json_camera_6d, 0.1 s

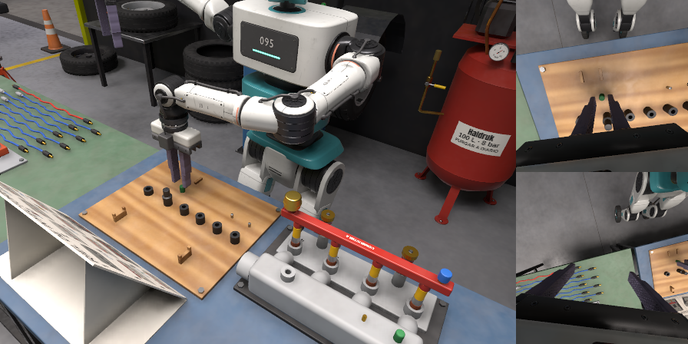R -453 -418 1112, -3 81 59, 54 51 -67, 128. L -210 21 982, -3 80 59, 83 36 -44, 29. Base. Camera 651, 4 -80 -60
{"right": {"position": [-0.453, -0.418, 1.112], "rotation": [0.842, -0.297, 0.451, 0.539, 0.513, -0.668], "gripper": 0.128}, "left": {"position": [-0.210, 0.021, 0.982], "rotation": [0.563, -0.476, 0.676, 0.826, 0.358, -0.435], "gripper": 0.029}, "base": [0.000, 0.000, 0.000]}

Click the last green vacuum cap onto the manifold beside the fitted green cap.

{"right": {"position": [-0.453, -0.418, 1.112], "rotation": [0.842, -0.297, 0.451, 0.539, 0.514, -0.668], "gripper": 0.128}, "left": {"position": [-0.211, 0.033, 0.991], "rotation": [0.563, -0.477, 0.675, 0.826, 0.358, -0.436], "gripper": 0.029}, "base": [0.000, 0.000, 0.000]}
